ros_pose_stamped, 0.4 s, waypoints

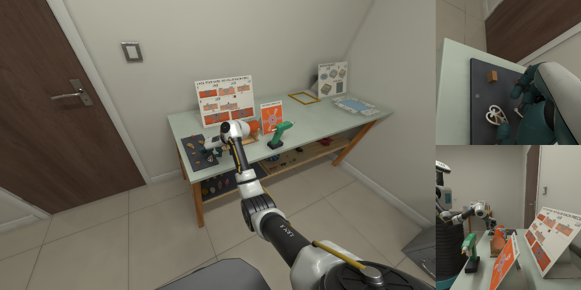R 605 -187 48, 14 3 -99, 41 91 9, 22, tips 16 21 106, 17 72 108, 6 44 74, -10 40 66, -21 39 60. Base. Camera 122 -33 594, 68 -27 -68, -34 -94 3
pose: {position: {x: 0.6053, y: -0.1870, z: 0.0477}, orientation: {x: 0.213, y: 0.974, z: 0.032, w: 0.067}}
gripper: {position: 0.0216}
thumb: {thumb_x: 0.0164, thumb_y: 0.0213, thumb_z: 0.1061}
index: {index_x: 0.0166, index_y: 0.0722, index_z: 0.1076}
middle: {middle_x: 0.0061, middle_y: 0.0436, middle_z: 0.0744}
ring: {ring_x: -0.0098, ring_y: 0.0401, ring_z: 0.0661}
little: {little_x: -0.0214, little_y: 0.0391, little_z: 0.0597}
base: {forward: 0.0000, left: 0.0000, turn_left: 0.000}

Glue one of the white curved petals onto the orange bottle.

pose: {position: {x: 0.6079, y: -0.1866, z: 0.0381}, orientation: {x: 0.213, y: 0.974, z: 0.032, w: 0.067}}
thumb: {thumb_x: 0.0163, thumb_y: 0.0218, thumb_z: 0.1062}
index: {index_x: 0.0163, index_y: 0.0723, index_z: 0.1077}
middle: {middle_x: 0.0061, middle_y: 0.0437, middle_z: 0.0739}
ring: {ring_x: -0.0098, ring_y: 0.0402, ring_z: 0.0657}
little: {little_x: -0.0211, little_y: 0.0392, little_z: 0.0598}
base: {forward: 0.0000, left: -0.0001, turn_left: 0.000}
